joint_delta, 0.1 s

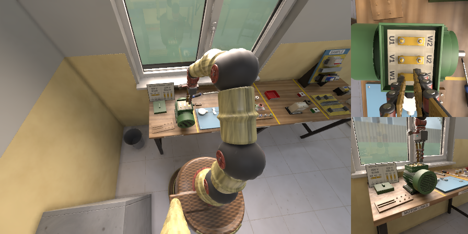R joints -1 16 29 88 0 47 87, 614 10 221, -1 0 -100, 100 6 -1, 14. Torso joints 254. Camera 46 184 950, 51 -6 -86, -11 -99 0

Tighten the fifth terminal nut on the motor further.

R499492503509497497263500
